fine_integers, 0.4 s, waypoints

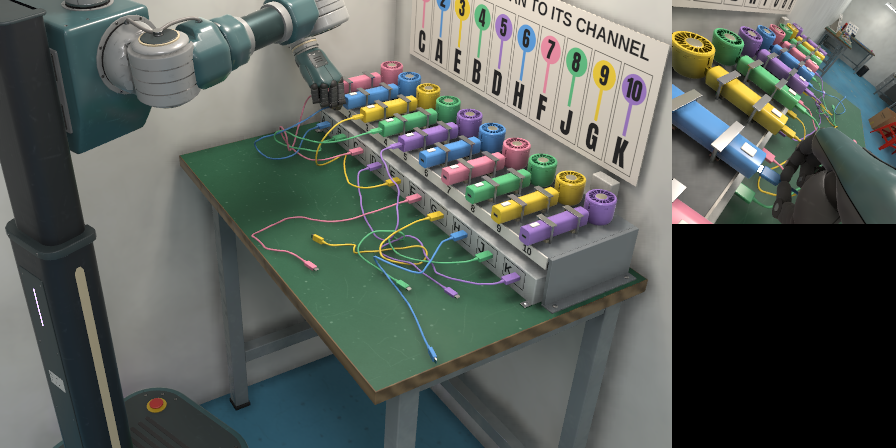R 584 -56 113, 8 -5 -100, -27 -96 3, 0, tips 17 39 107, 19 53 108, 6 44 68, -10 41 61, -21 40 55. Base. Camera -665 -1125 892, 64 54 -55, 65 -76 0
58417,-5599,11285,30679,-4159,1266,0,1699,3940,10655,1887,5257,10843,598,4413,6807,-977,4144,6052,-2099,4011,5484,0,0,0

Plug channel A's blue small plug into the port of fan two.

58944,-5562,11374,30624,-4487,1578,9,1798,4341,10455,1987,4712,10495,600,4416,6874,-977,4144,6152,-2059,4014,5499,18,-1,2
